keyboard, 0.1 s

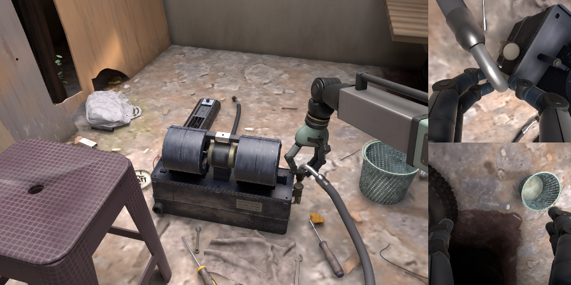R 679 447 813, 0 100 0, -96 0 27, 126, tips 0 -75 146, 12 74 147, -12 74 147. L 235 705 803, -14 99 -8, -97 -16 -18, 18, tips 0 19 145, 12 -17 146, -12 -14 145. Camera 857, -1 60 80, 100 1 0

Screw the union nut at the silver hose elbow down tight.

L> s1 q2 z9 thumb 0 3 0 index 0 -3 0 middle 0 -2 0
